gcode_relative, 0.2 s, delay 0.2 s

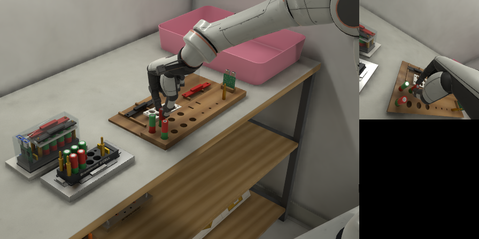R 702 140 857, 4 0 -100, 100 3 4, 2, tips 22 49 176, 23 83 178, 9 62 98, -14 57 88, -30 57 79. Camera -343 787 1604, 70 -47 -54, -54 -84 4

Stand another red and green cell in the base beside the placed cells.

G91 G1 X-0.2 Y-0.2 Z6.6 A0.0 B0.0 C0.0 S0.0
M100 (middle) 0.1 0.0 -2.7
M100 (ring) -0.4 0.4 -2.5
M100 (little) -0.3 0.7 -2.0
